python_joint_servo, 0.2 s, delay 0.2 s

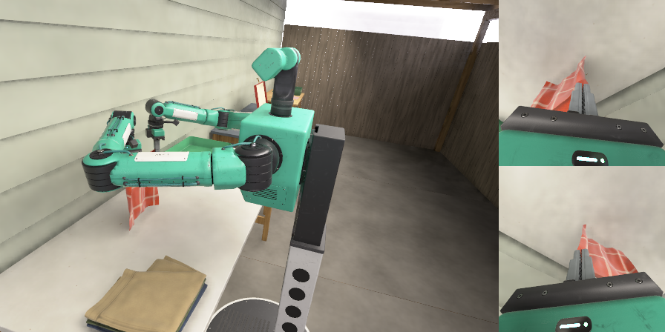R joints 76 32 -68 91 77 -104 9, 639 -166 310, 0 -1 -100, -72 69 -1, 2. L joints 84 21 -81 85 84 -96 19, 635 57 306, -1 0 -100, 70 72 -1, 2. Torso joints 758. Base. Camera -86 977 845, 21 -89 -40, -96 -27 10
right.servo_j([1.318, 0.561, -1.193, 1.583, 1.344, -1.813, 0.149])
right.gripper.move(0.002)
left.servo_j([1.464, 0.373, -1.419, 1.490, 1.467, -1.674, 0.336])
left.gripper.move(0.002)
torso.move(0.758)
base.move(0.000, 0.000, 0.000)

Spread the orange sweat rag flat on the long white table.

right.servo_j([1.319, 0.561, -1.193, 1.583, 1.344, -1.814, 0.150])
right.gripper.move(0.005)
left.servo_j([1.464, 0.374, -1.419, 1.490, 1.466, -1.676, 0.336])
left.gripper.move(0.005)
base.move(-0.004, -0.117, 0.007)
